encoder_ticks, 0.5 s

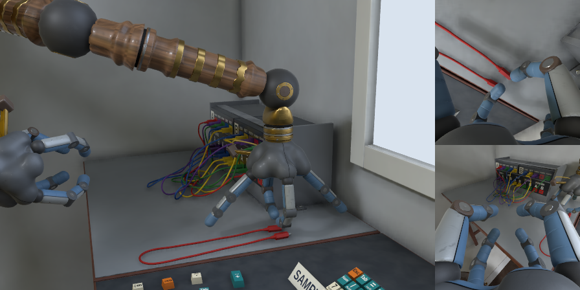R joints 85 78 -147 145 -76 -21 -111, 417 -64 979, 56 81 -18, 51 -51 -69, 55, tips 0 -37 179, 37 0 179, 0 37 179, -37 0 179. L joints -44 81 106 49 -94 -72 -89, 824 -23 821, 0 0 -100, -12 99 0, 21, tips 0 21 163, 146 0 157, 0 -20 163, -146 0 157. Torso joints 337. Base. Camera 635 -922 1209, 7 97 -23, 100 -8 -3
3019,2934,371,3693,1182,1808,789,55,0,-37,179,37,0,179,0,37,179,-37,0,179,1549,2965,3251,2607,983,1230,1038,21,0,21,163,146,0,157,0,-20,163,-146,0,157,337,0,0,2048

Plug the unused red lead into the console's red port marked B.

3166,2916,369,3698,953,1941,974,54,0,-38,179,37,0,179,0,37,179,-37,0,179,1556,2954,3253,2592,986,1238,1045,21,0,20,163,146,0,157,0,-21,163,-146,0,157,337,0,0,2048
